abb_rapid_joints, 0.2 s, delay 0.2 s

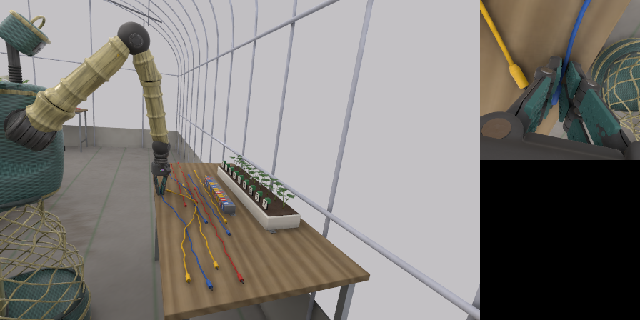R joints 145 20 -2 130 -50 -20 -39, 546 -321 17, 0 0 -100, -96 28 0, 10. Torso joints 566. Base. Camera -38 -1442 498, 70 68 -23, 71 -69 10
MoveAbsJ [145.1,20.2,-2.3,129.9,-50.3,-19.8,-39.2], vmax, fine, tool0;
g_MoveTo 9.6;
Set_torso [565.7];
Set_base [0.0,0.0,0.0];

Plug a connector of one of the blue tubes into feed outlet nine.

MoveAbsJ [148.7,15.0,-2.1,130.2,-53.5,-25.6,-34.2], vmax, fine, tool0;
g_MoveTo 0.3;
Set_base [-0.2,0.0,0.0];
